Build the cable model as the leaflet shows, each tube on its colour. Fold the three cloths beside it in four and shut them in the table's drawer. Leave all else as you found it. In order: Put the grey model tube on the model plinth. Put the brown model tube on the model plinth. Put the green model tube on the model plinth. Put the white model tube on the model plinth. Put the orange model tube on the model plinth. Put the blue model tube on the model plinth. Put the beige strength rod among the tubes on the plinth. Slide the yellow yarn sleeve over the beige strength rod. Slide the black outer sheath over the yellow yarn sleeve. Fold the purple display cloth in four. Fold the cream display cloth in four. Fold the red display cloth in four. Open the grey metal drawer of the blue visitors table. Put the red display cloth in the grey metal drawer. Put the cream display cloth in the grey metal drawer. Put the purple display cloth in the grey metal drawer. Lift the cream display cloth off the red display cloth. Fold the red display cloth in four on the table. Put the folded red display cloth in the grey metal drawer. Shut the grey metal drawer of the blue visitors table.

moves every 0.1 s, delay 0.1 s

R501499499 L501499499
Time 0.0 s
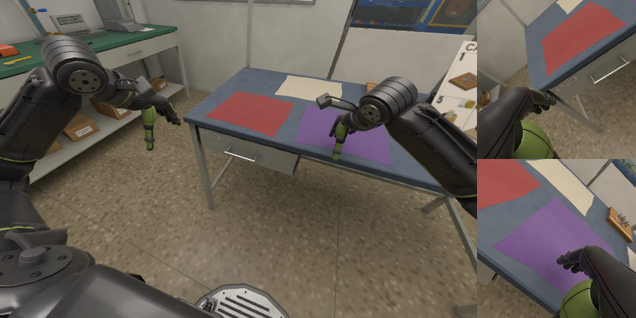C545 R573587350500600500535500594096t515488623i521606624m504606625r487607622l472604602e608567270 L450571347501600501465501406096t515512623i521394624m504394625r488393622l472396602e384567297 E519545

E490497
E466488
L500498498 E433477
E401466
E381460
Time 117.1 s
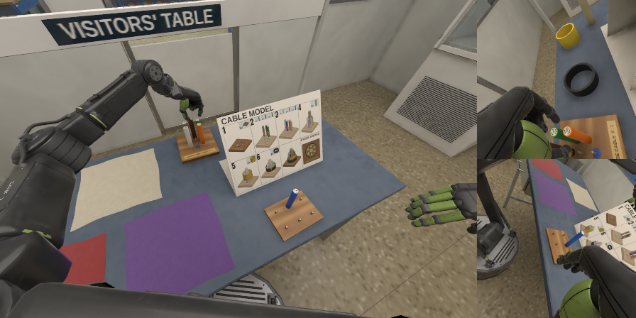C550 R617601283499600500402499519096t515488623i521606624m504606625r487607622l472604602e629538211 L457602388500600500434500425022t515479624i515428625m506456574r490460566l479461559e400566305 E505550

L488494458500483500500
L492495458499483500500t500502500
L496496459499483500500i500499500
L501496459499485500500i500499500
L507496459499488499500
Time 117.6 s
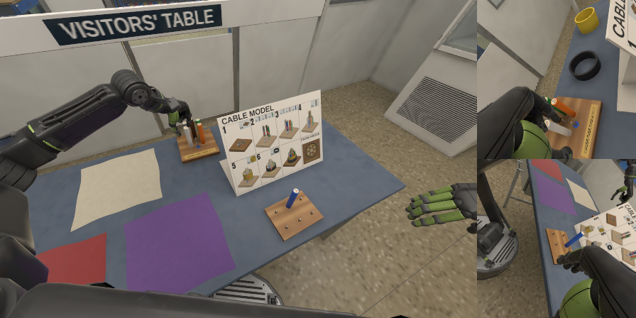C550 R617600284499600500402499519096t515488623i521606624m504606625r487607622l472604602e629539211 L452599366500600501461501408025t515481624i515426625m506456574r490460566l479461559e385564292 E505550

L514497457
L521498456499501500500
L527499457499506500500
L532500459499508500500e504499506
L534501461500507500500
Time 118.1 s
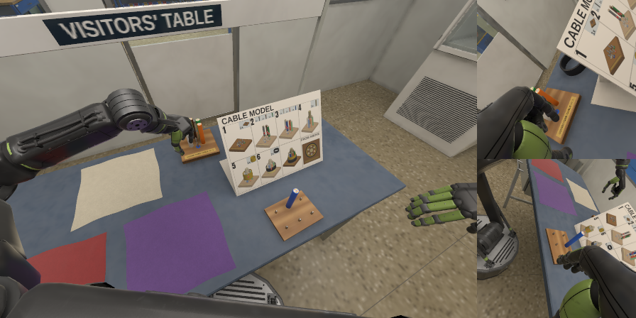C550 R617600284499600500402499519096t515488623i521606624m504606625r487607622l472604602e629539211 L462599344500600500464500407025t515481624i515425626m506456574r490460566l479461559e384565290 E505550

L535501462500507500500
L537501464499507500500
L537501465499507500500
L539501467500507500500
L541502471500507500500
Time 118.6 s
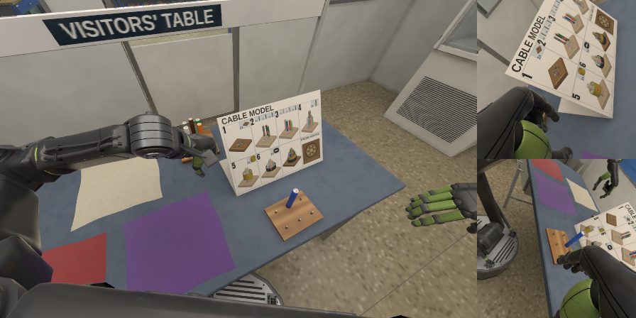C550 R617601284499600500402499519096t515488623i521606624m504606625r487607622l472604602e629539211 L482600324500600500452500412025t515481624i515425626m506456574r490460566l479461559e396568302 E505550

L544503476499506500500
L547503482499505500500e550505528
L548503489500504500500e553503524
L549503494e552504520
L550504499500502499500e553504514
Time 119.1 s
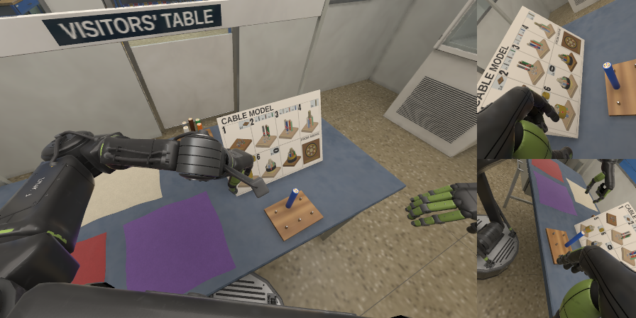C550 R617601284499600500402499519096t515488623i521606624m504606625r487607622l472604602e629539211 L506602314499600500444500417025t515481624i515425626m506456574r490460566l479461559e423572315 E505550

L550504504e549502510
L549504507
L549504508501501499500
L545506507501502499500
L540507506
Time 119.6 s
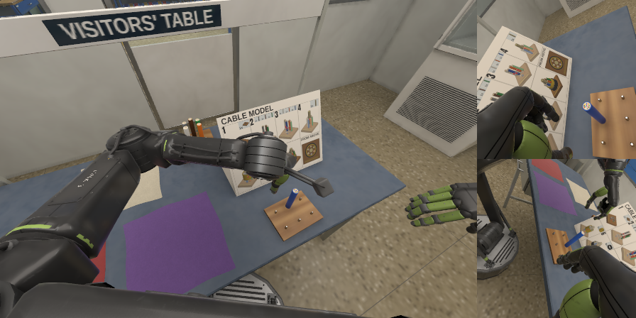C550 R616601284499600500402499519096t515488623i521606624m504606625r487607622l472604602e629538211 L531605316500600500443499418025t515481624i515425626m506456574r490460566l479461559e444572317 E505550

L528512504500501500500
L514518502
L505519501
L500515500
L498509499
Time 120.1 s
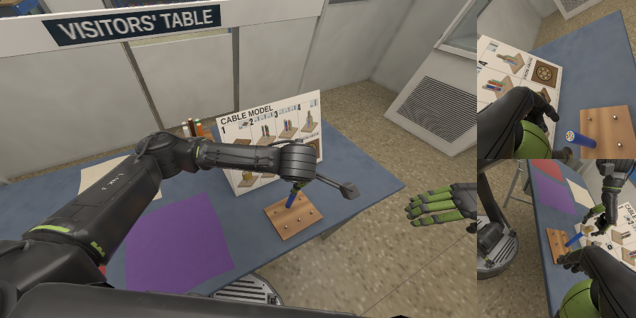C550 R616601284499600500402499519096t515488623i521606624m504606625r487607622l472604602e629538211 L545613318499600500441499419025t515481624i515425626m506456574r490460566l479461559e455577315 E505550

hold
L499500499
hold
Li500501500
L499500499
L499502500t500499500
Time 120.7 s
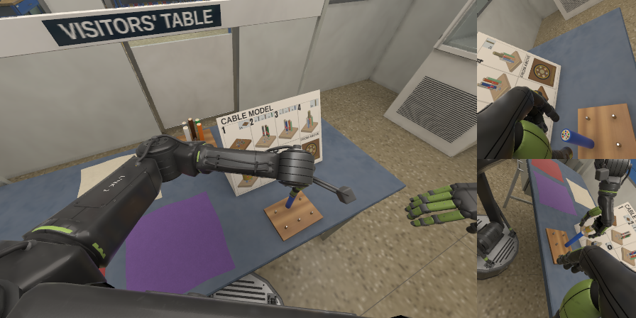C550 R616601284499600500402499519096t515488623i521606624m504606625r487607622l472604602e629538211 L545615318500600500441500419025t515481624i515425626m506456574r490460566l479461559e455577315 E505550

L499504500500501499500t500497500i500503499e500500500
L498506500t501492499i501508498m500500498r500500498l500499499e498500500
L498508499t500498500i500503500m500501500r500501500l500499500
L499509499t500493499i500507499m500500499r500500499l500500499
L499508499t500500501i500499501m500500501r500500501l500500501
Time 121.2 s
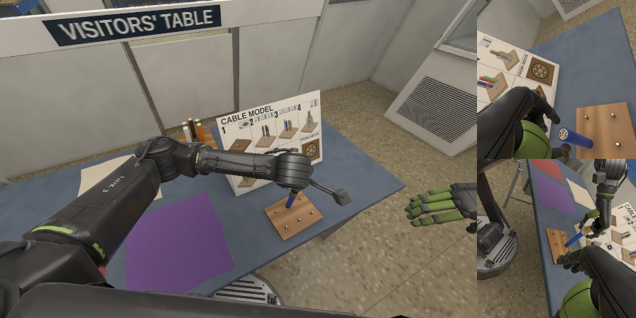C550 R616601284499600500402499519096t515488623i521606624m504606625r487607622l472604602e629538211 L545619318500600500441500420018t515476624i516431625m506457573r490460565l479460559e453579315 E505550

L499506499t500502501i500498501
L499505499i499496501m500500501l500500501
L499503499
L499501499
L499500499
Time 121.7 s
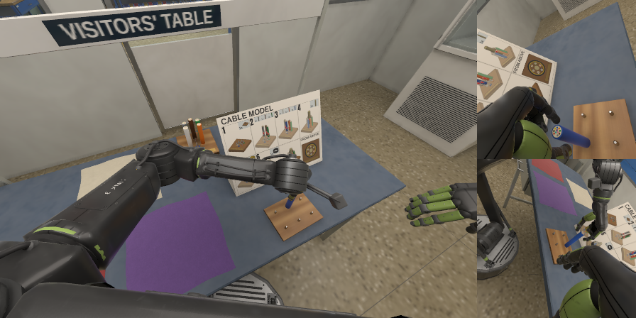C550 R616601284499600500402499519096t515488623i521606624m504606625r487607622l472604602e629538211 L545622318500600500441500419020t515477625i515429625m506457574r490460566l478461560e453580314 E505550

hold
Lt500493500i500505500
hold
Li500505500
Lt500495500i500506500
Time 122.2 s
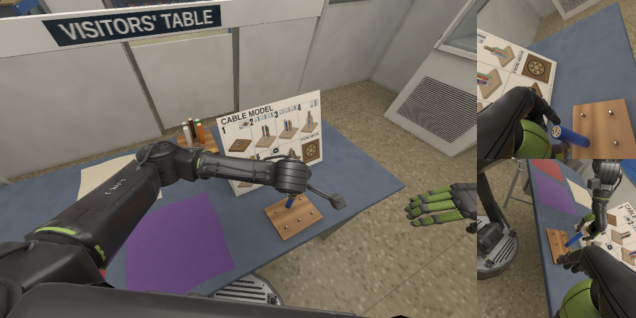C550 R616601284499600500402499519096t515488623i521606624m504606625r487607622l472604602e629538211 L545622318500600500441500419013t515472625i515433626m506457574r490460566l478461560e453580314 E505550

Lt499496500i500506500
Lt500496500i501506500
Lt500499499i500502499
Lt501492498i501508498m500500499r500500499l500500499
Lt502485495i502513495m500500497r500500497l501500497
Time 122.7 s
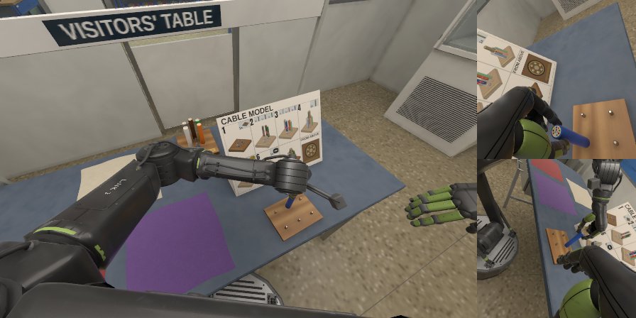C550 R616601284499600500402499519096t515488623i521606624m504606625r487607622l472604602e629538211 L545622318500600500441500419007t515469625i515438625m506456574r490460566l478461560e453580314 E505550

Lt502482494i503517494
Lm500500497r500500497
Lt502483494m500500497r500500497l501500498
Lm500500497l501500498
Lm500500497r500500497l500500498
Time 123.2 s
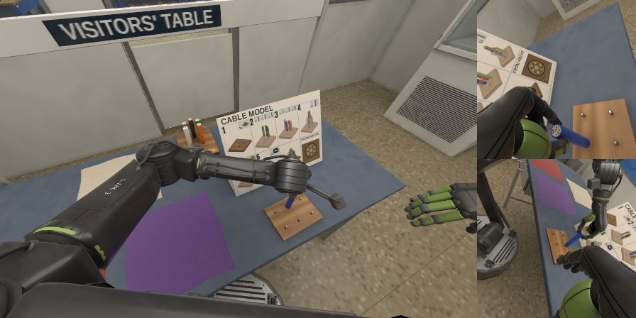C550 R616601284499600500402499519096t515488623i521606624m504606625r487607622l472604602e629538211 L545622318500600500441500419005t515467624i516438625m506456569r490460561l479461556e453580314 E505550

Lm500500497r500500497l500500498
hold
Lm500500497r500499498l500499498
L499498499
L499494499
L499489499m500499498r500499498l500499499
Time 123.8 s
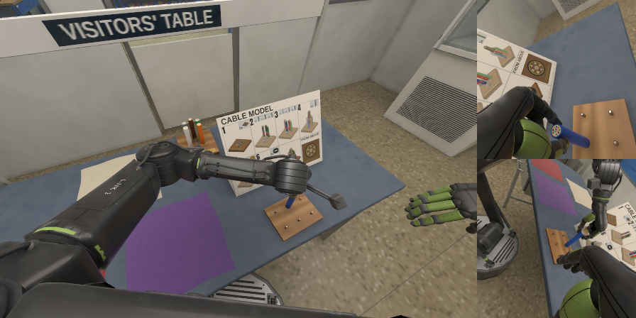C550 R616601284499600500402499519096t515488623i521606624m504606625r487607622l472604602e629538211 L545622318500600500441500419005t516467624i516438625m507456565r490459558l479460553e453580314 E505550

L499484499
L499480499
L499474500r499498499l500499499
L498470500
L494466499e501480506
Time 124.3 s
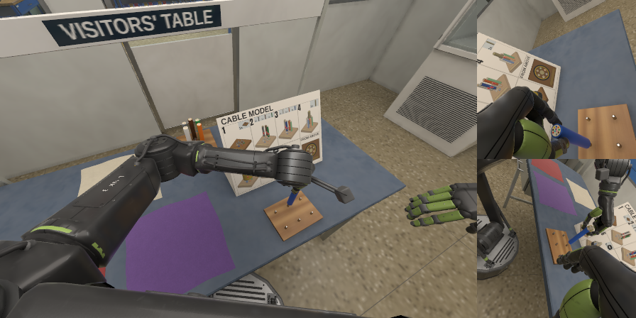C550 R616601284499600500402499519096t515488623i521606624m504606625r487607622l472604602e629538211 L545612318501600500441500419006t516467624i516438625m507455563r490458556l478458551e454575316 E505550

L487467497500499500500
L472478495500498500500
L457490493500498500500
L450498492500498500500
L449499492500497501500
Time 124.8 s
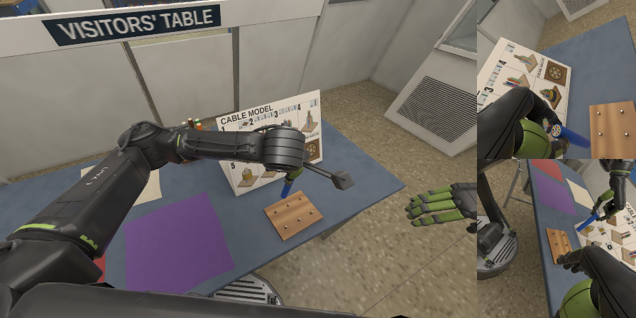C550 R616601284499600500402499519096t515488623i521606624m504606625r487607622l472604602e629538211 L531600316501600500443501418006t516467624i516438625m507455563r490457556l478458551e441571318 E505550

L449499493500497501500
L450499495500497501500e455499492
L450498499500497500500e451496488
L450496505499496500500
L451495511499494501500
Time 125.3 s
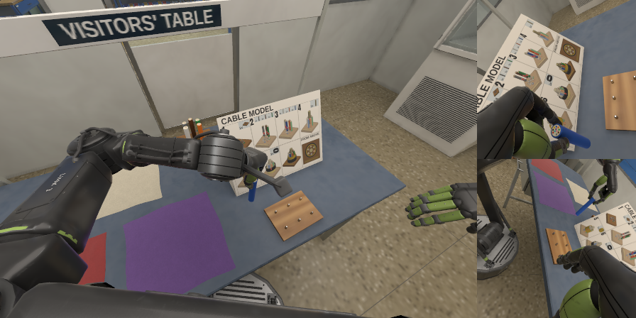C550 R617601284499600500402499519096t515488623i521606624m504606625r487607622l472604602e629538211 L504600315501600501447501415006t516467624i516438625m507455563r490457556l478458551e415571312 E505550

L453494516500491501500
L456492521500488500500
L458492525500487500500
L461491529500487501500
L463490532500487501500
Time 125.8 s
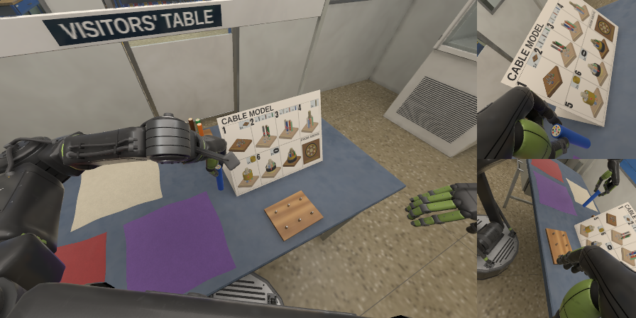C550 R617601284499600500402499519096t515488623i521606624m504606625r487607622l472604602e629539211 L481597327500600501465501406006t516467624i516438625m507455563r490457556l478458551e396567302 E505550

L465490533500487500500e481488487
L465490534500487500500e485490489
L465490535501487501500e490493492
L466490536501486501500
L470490538501485500500
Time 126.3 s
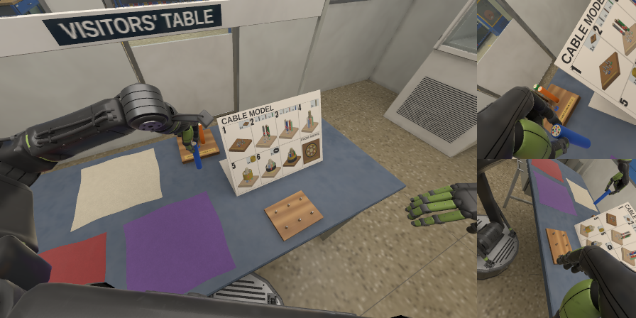C550 R617601284499600500402499519096t515488623i521606624m504606625r487607622l472604602e629539211 L463592346499600500489500401006t516467624i516438625m507455563r490457556l478458551e389563297 E505550

L474491540500485500500
L479493544500486500500
L485494545501487500500
L493495547501486501500
L499497548501486501500e532494525
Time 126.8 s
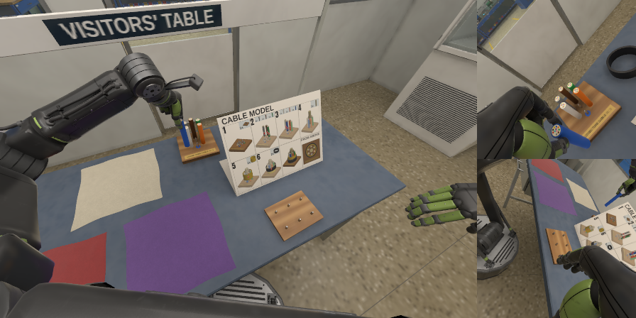C550 R617601284499600500402499519096t515488623i521606624m504606625r487607622l472604602e629539211 L452588369500600500515500401006t516467624i516438625m507455563r490457556l478458551e397561304 E505550

L503498548501486501500e535493524
L504502544502487500500e534494521
L503516529502491500500e524503513
L501528514
L499532504
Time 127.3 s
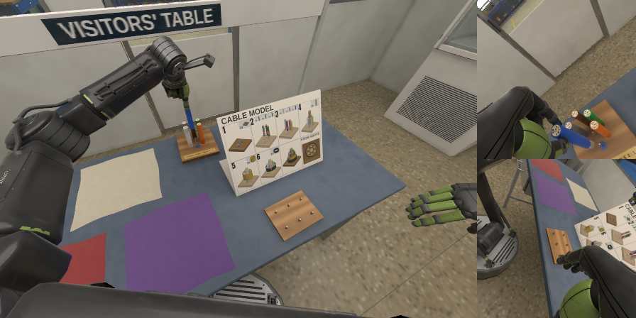C550 R617601283499600500402499519096t515488623i521606624m504606625r487607622l472604602e629538211 L454592390500600500535500406006t516467624i516438625m507455563r490457556l478458551e410561312 E505550

L499530500
L499525498
L500520498
L500515499
L500509499
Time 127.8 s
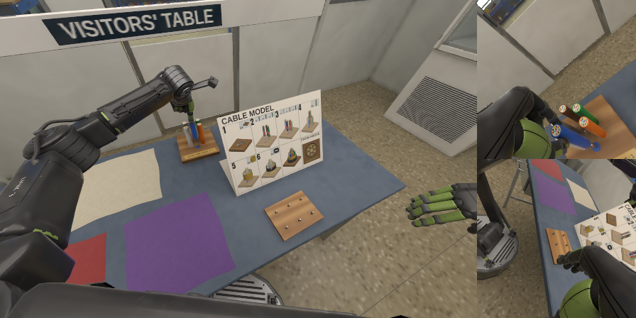C550 R617600283499600500402499519096t515488623i521606624m504606625r487607622l472604602e629538211 L454606391500600501535501406006t516467624i516438625m507455563r490457556l478458551e410568311 E505550

L499504499
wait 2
L499499499
hold
L500500499
L500501499499500500500
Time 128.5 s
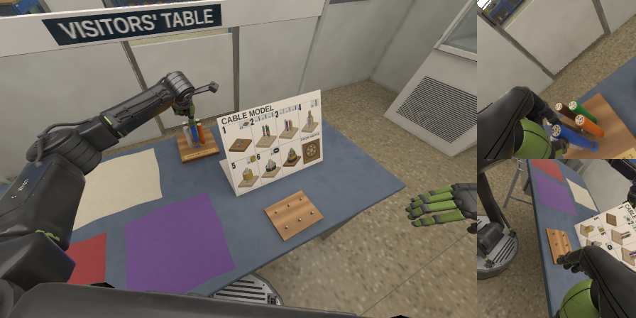C550 R617600283499600500402499519096t515488623i521606624m504606625r487607622l472604602e629538211 L454608391500600501535501406006t516467624i516438625m507455563r490457556l478458551e410568310 E505550

L500503499
L500503499
L500504498
L499504498
L498504499
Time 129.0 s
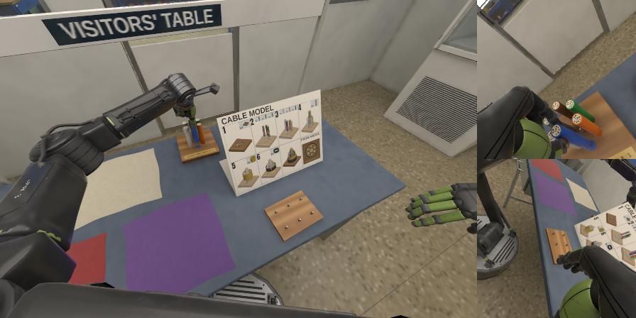C550 R617600283499600500402499519096t515488623i521606624m504606625r487607622l472604602e629538211 L455610391500600500535500406006t516467624i516438625m507455563r490457556l478458551e411569310 E505550

L498504499
L499504499
L499504499t503484495
L499504499
L499504499
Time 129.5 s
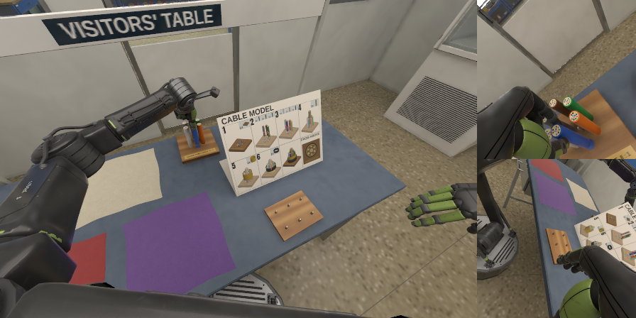C550 R617600283499600500402499519096t515488623i521606624m504606625r487607622l472604602e629538211 L455613391500600500535500406006t516467624i516438625m507455563r490457556l478458551e411571310 E505550

L499504499
L499504499
L499504499
L499504499
L499504499
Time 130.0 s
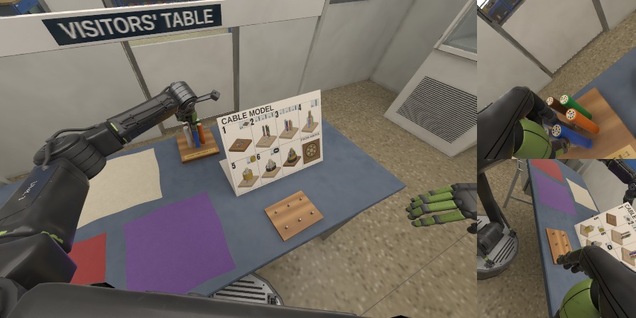C550 R617600283499600500402499519096t515488623i521606624m504606625r487607622l472604602e629538211 L455616391500600500535500406006t517468624i516438625m507455563r490457556l478458551e411572310 E505550

L499504499
L499504499
L499504499
L499503499
L499503499
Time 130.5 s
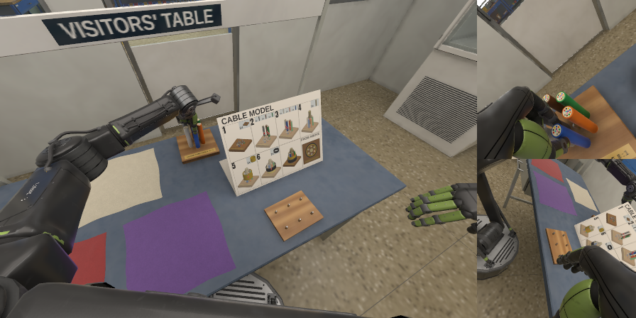C550 R617600283499600500402499519096t515488623i521606624m504606625r487607622l472604602e629538211 L455618391500600500535500406006t517468624i516438625m507455563r490457556l478458551e411573310 E505550

L499503499
L499499499
Lt501483495i503517494
hold
hold
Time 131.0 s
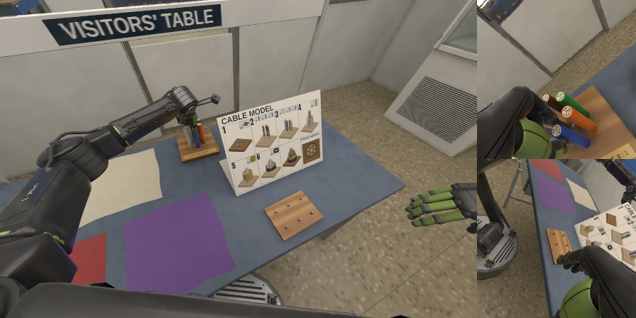C550 R617600284499600500402499519096t515488623i521606624m504606625r487607622l472604602e629538211 L455618391500600500535500406006t517468624i516439625m507455563r490457556l478458551e411573310 E505550

hold
hold
Lt500487496i501513496
Lt500496499i500504499
Lt500501500i500499500
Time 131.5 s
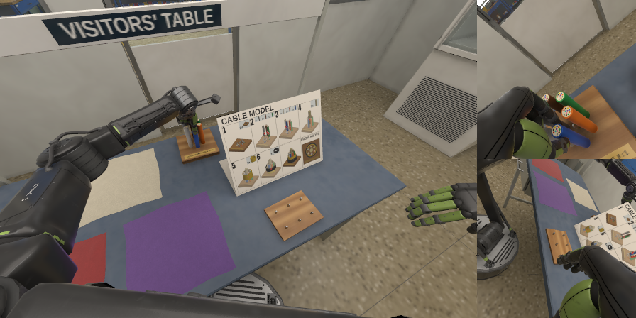C550 R617600284499600500402499519096t515488623i521606624m504606625r487607622l472604602e629538211 L455618391500600500535500406006t516468624i516438625m507455563r490457556l478458551e411573310 E505550

Lt501503500i501497500
Lt501505500i501495500
Lt500507500i500494500m500501505r500502504l501502503
Lt499505500i499496500m500502507r500501504l500501503
Lm500502508r500502507l501502505
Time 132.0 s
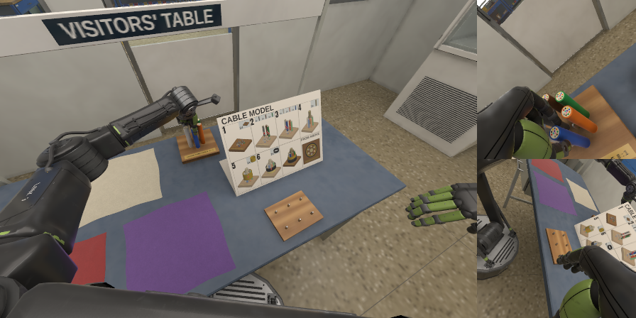C550 R617600284499600500402499519096t515488623i521606624m504606625r487607622l472604602e629538211 L455619391500600500535500406015t517474625i517432626m507456565r490458558l478459552e411573310 E505550

Lt499500500i499500500m500500506l500501503
Lt499500500m500499504r500500504l500500502
Lm500500502r500500502l500500502
Lm500500502r500500502
Lr500500502
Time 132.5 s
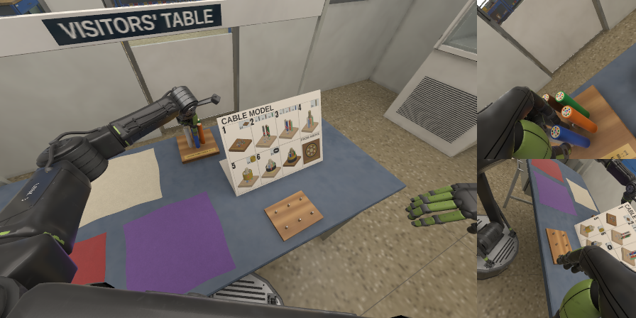C550 R617600283499600500402499519096t515488623i521606624m504606625r487607622l472604602e629538211 L455619391500600500535500406017t515475624i515431626m507457573r490459564l478460557e411573310 E505550

Lr500500502l500500502
L499498499
R499497502500502500500 L499493499l501500501
R499495505500504500500 L499487499l501501501
R500494508500506500500 L499479500
R500492511500509500500 L499473499
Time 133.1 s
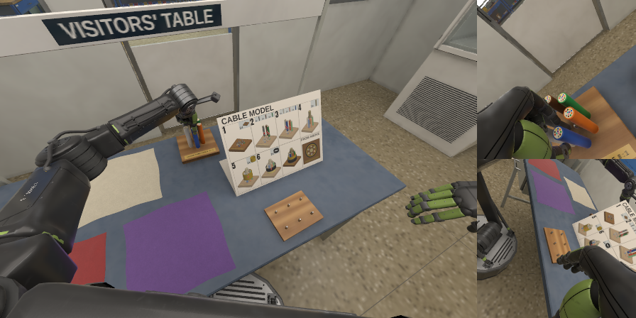C550 R617599285499600500403499523096t515488623i521606624m504606625r487607622l472604602e629539211 L455615391500600500535500406017t515475624i515431626m507457574r490459566l479461560e411571310 E505550

R500490515500511500500 L498466497
R501489518500513499500 L497462493t500501500i500499500
R501488518501514499500 L492465484500503500500
R501487518501514500500 L488473473500506500500t500502500
R500487518500514500500 L484480466500508499500t500501500e468492482
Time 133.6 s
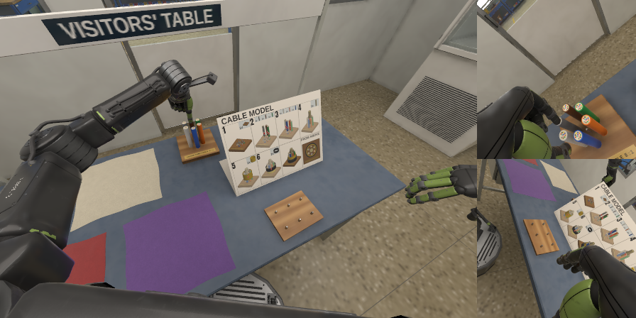C550 R618595294500600500410500544096t515488623i521606624m504606625r487607622l472604602e630540213 L452598386499600500533500405018t515476624i515430626m507457574r490459566l479461560e404565308 E505550

R500488519500514500500 L484485464499508499500t500502500i500499500
R500488519500514500500 L483487463499508500500t500501500
R501488519501514499500 L484487462499509500500t500502500i500498500
R501488519501514499500 L484487463499509499500t500501500
R501488518500514500500 L483487463499508499500t500502500i499498500
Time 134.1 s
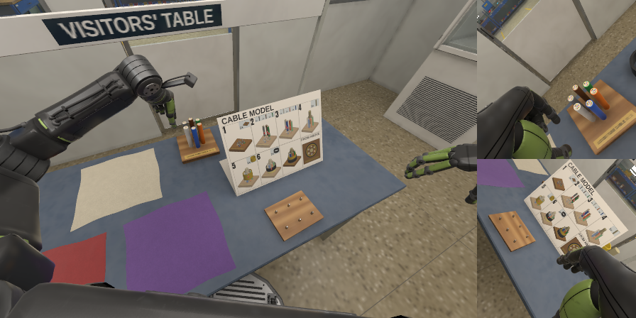C550 R619589304500600500423500564096t515488623i521606624m504606625r487607622l472604602e631543217 L445591369500600501519501402020t515478624i515429626m507457574r490459566l479461560e391563298 E505550

R501488518500514500500 L483487463499508499500
R501488518500514499500 L484486462499509500500t500502500i500498500
R501488519501513499500 L484487463499509500500
R501488519501513500500 L484487464499508499500
R501489517500512500500 L485488467500507499500t500501500i500499500
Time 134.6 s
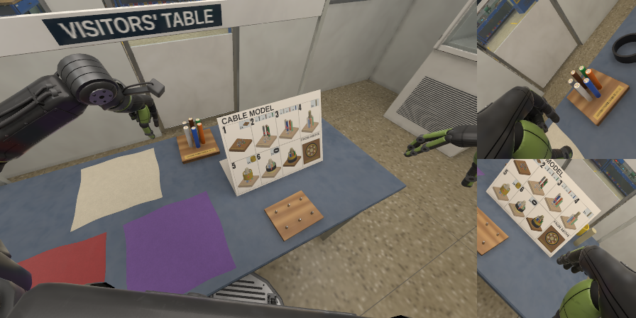C550 R621583315500600500444500583096t515488623i521606624m504606625r487607622l472604602e633549225 L436583348500600500502500400024t515480624i515426626m507457574r490459566l479461560e375558279 E505550

R501490514500511500500 L487489470500506500500t500501500
R500492511500509499500 L489491475499506500500
R500493509500508499500 L491492480499505499500
R500495507500505500500 L493494485500503499500
R500496505501504500500 L495496489500502500500
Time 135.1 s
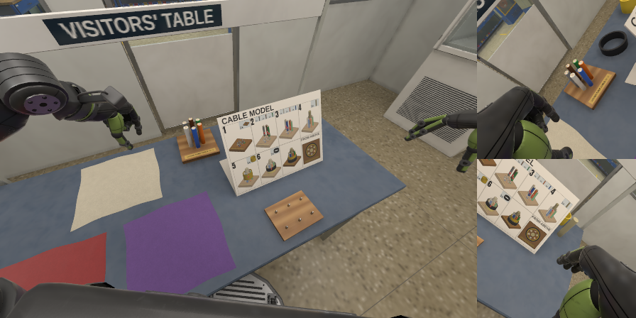C550 R621579322500600499460500592096t515488623i521606624m504606625r487607622l472604602e633554231 L430579335500600500492500400025t515481624i515426626m507457574r490459566l479461560e369554265 E505550

L497497494
hold
L499499499
hold
R499498499
R500493499e500495501 L500494499e500493499
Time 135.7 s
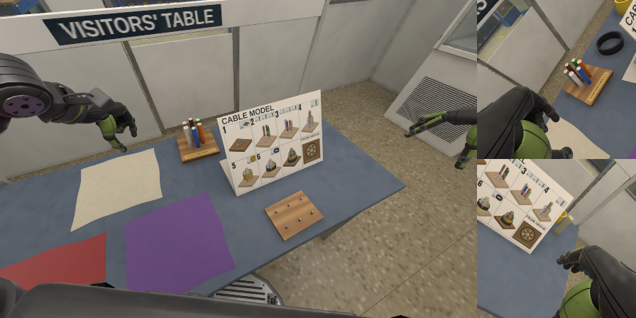C550 R621578323500600500462500593096t515488623i521606624m504606625r487607622l472604602e633554231 L429578333500600500491500400025t515481624i515426626m507457574r490459566l479461560e368553263 E505550

R500486499e500488501 L500486499e500485499
R500481499e500481500 L499481499e500480499
R499482499e500481500 L499483499e500482499
R499486499e500486500 L499487499e500487500
Re500495501
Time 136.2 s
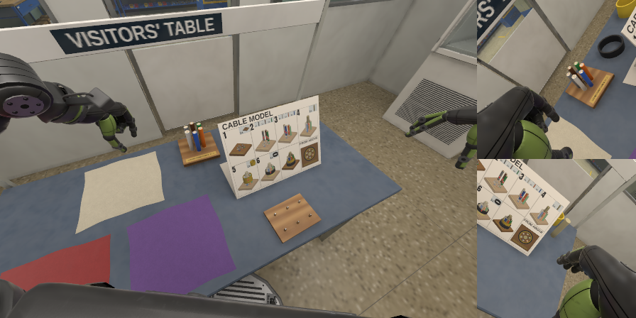C550 R621578323500600500462500593096t515488623i521606624m504606625r487607622l472604602e633554231 L429578333500600500491500400025t515481624i515426626m507457574r490459566l479461560e368552263 E505550

hold
hold
hold
hold
B500499502
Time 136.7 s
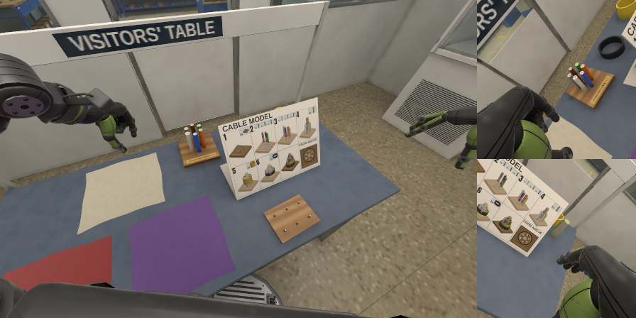C550 R621578323500600500462500593096t515488623i521606624m504606625r487607622l472604602e633554231 L429578333500600500491500400025t515481624i515426626m507457574r490459566l479461560e368553263 E505550

B502494508
L500499499 B504485519
B507476530
B509468541
B512461551
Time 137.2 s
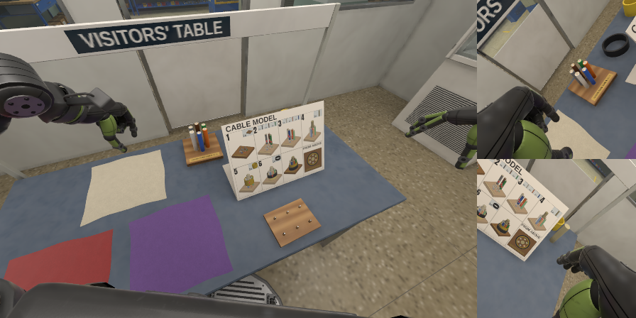C550 R622578323500600500462500593096t515488623i521606624m504606625r487607622l472604602e634554231 L429578333500600500491500400025t515481624i515426626m507457574r490459566l479461560e370553264 E505550

B515455560
B517450566
B518446571
B519442576
B521440580
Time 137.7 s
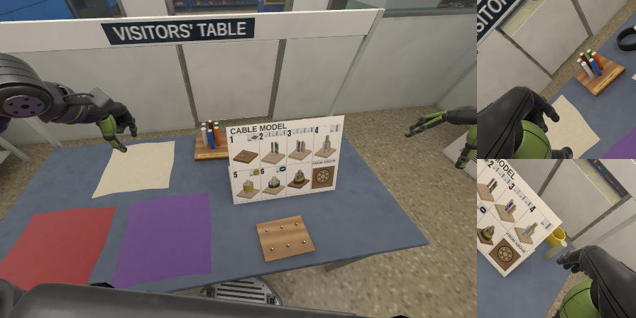C550 R621578324500600500462500593096t515488623i521606624m504606625r487607622l472604602e633554232 L429578333500600500491500400025t515481624i515426626m507457574r490459566l479461560e369553263 E505550

B521440580
B520440579
B520442577
B519445573
B517450567
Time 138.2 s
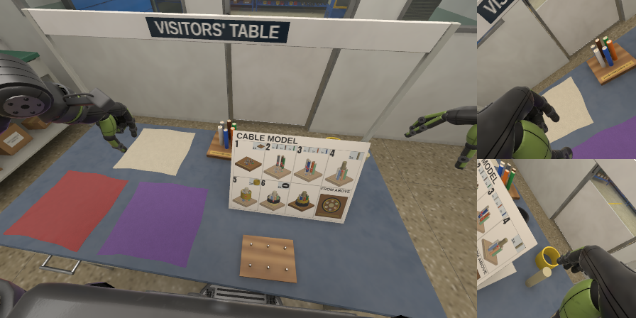C550 R621578324500600500462500593096t515488623i521606624m504606625r487607622l472604602e632554232 L428578333500600500491500400025t515481624i515426626m507457574r490459566l479461560e367553263 E505550

B514455560
B512461551
B510469541
B507476532
B504485520
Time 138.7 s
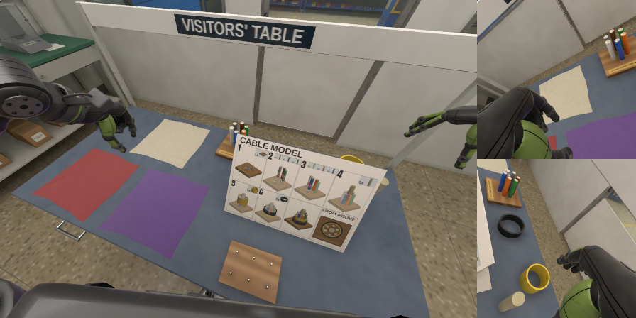C550 R621578323500600500462500593096t515488623i521606624m504606625r487607622l472604602e632554231 L428578333500600500491500400025t515481624i515426626m507457574r490459566l479461560e367553262 E505550

hold
hold
hold
hold
hold
